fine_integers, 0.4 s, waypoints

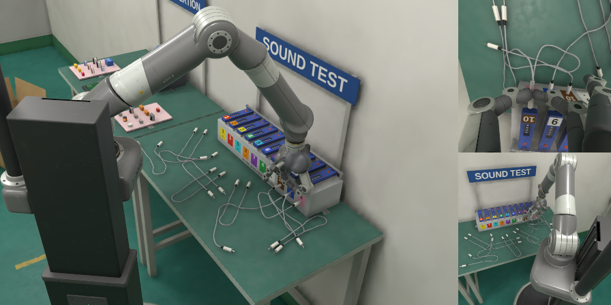R 287 -553 915, 5 -5 -100, 72 69 0, 0, tips 0 -17 159, 30 100 174, 0 5 161, -30 100 174. Base. Camera -973 -443 1912, 82 7 -57, 9 -100 1
28711,-55251,91473,12137,28286,-418,0,0,-1684,15881,3034,10036,17364,0,501,16105,-3034,9993,17380,0,0,0

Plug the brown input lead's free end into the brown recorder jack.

29609,-56016,91720,11857,28311,-440,0,0,-1282,15638,3034,10000,17383,0,14,15729,-3034,9983,17388,16,0,4
